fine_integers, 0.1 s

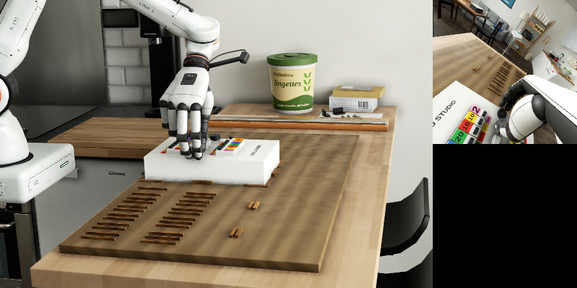R 575 37 100, 0 0 -100, -7 -100 0, 35, tips 21 38 177, 33 94 178, 9 95 178, -14 57 94, -31 55 84. Base. Camera 1034 -1577 544, -24 94 -25, 97 24 -4
57526,3716,9987,31390,-1087,33,3500,2135,3818,17672,3316,9441,17839,903,9456,17829,-1396,5714,9381,-3059,5519,8414,0,0,0

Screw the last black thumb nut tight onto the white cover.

57386,3792,9925,31193,3288,146,2465,2130,4266,17673,3316,8910,17835,903,8928,17825,-1399,5711,9387,-3025,5527,8401,7,-5,4
